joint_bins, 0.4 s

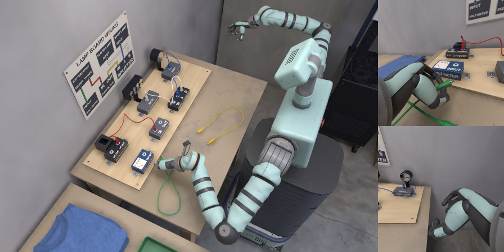R joints -9 91 30 114 105 -62 78, 470 -401 1083, 23 52 -82, 91 -41 0, 24, tips 13 14 90, 14 64 91, 5 37 62. L joints 14 68 -15 129 44 -83 133, 491 334 925, 48 -33 -82, -67 -73 -10, 2, tips 15 -27 90, 16 -46 92, 6 -37 53. Torso joints 231. Base. Camera 93 855 2120, 26 -51 -82, -89 -45 0

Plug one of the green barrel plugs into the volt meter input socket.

128 128 128 128 128 128 128 74 128 128 128 128 128 128 128 128 128 160 143 112 129 157 99 95 0 128 126 126 128 130 126 128 128 128 128 128 128 128
